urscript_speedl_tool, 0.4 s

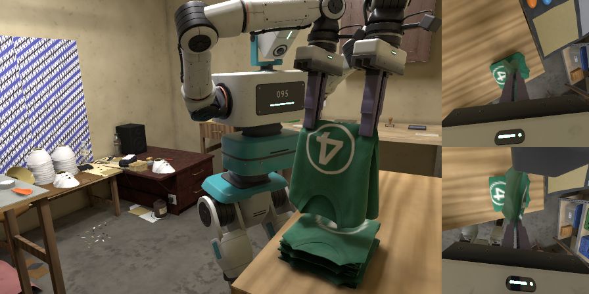R 209 129 710, -14 98 -12, -77 -18 -61, 7. L 294 129 604, -14 98 -12, -77 -18 -61, 6. Base. Camera 1212, -1 24 97, 100 4 0

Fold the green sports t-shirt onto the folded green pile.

speedl(in_tool([0.031, 0.096, 0.027, -0.27, 0.03, -0.17]), a=5) # right
rq_move(245) # right
speedl(in_tool([0.029, 0.072, 0.021, -0.27, 0.04, -0.20]), a=5) # left
rq_move(247) # left
set_base([0.000, 0.000, 0.000])
